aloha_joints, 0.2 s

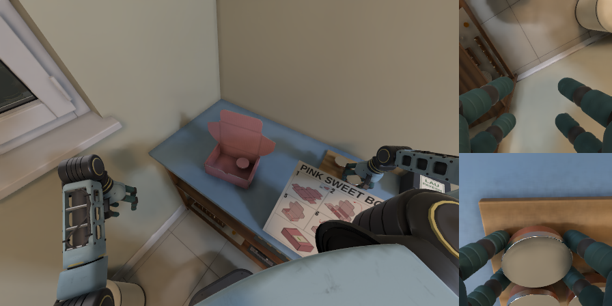R joints 95 107 -136 78 96 -37 -58, 237 -679 32, 17 -13 -98, 87 48 8, 44, tips 19 -29 131, 19 31 131, -19 31 131, -19 -28 131. L joints 23 0 -9 91 4 -114 -82, 492 185 104, 1 1 -100, 3 100 2, 37, tips 19 27 131, 19 -27 131, -19 -26 131, -19 27 131. Torso joints 799. Base. Head -26 50. Camera 121 -36 675, 57 -28 -77, -44 -90 0
[0.404, 0.007, -0.164, 1.592, 0.062, -1.982, -1.425, 0.33, 0.019, 0.027, 0.131, 0.019, -0.027, 0.131, -0.019, -0.026, 0.131, -0.019, 0.027, 0.131, 1.653, 1.860, -2.368, 1.361, 1.681, -0.654, -1.011, 0.39, 0.019, -0.029, 0.131, 0.019, 0.031, 0.131, -0.019, 0.031, 0.131, -0.019, -0.028, 0.131, 0.799, 0.000, 0.000, 0.000, -0.451, 0.879]

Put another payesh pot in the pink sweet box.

[0.403, 0.008, -0.163, 1.594, 0.062, -1.982, -1.425, 0.33, 0.019, 0.027, 0.130, 0.019, -0.027, 0.131, -0.019, -0.026, 0.131, -0.019, 0.027, 0.131, 1.616, 1.920, -2.246, 1.431, 1.607, -0.732, -0.975, 0.23, 0.019, -0.018, 0.128, 0.019, 0.014, 0.127, -0.019, 0.014, 0.127, -0.019, -0.012, 0.127, 0.799, 0.000, 0.000, 0.000, -0.450, 0.879]
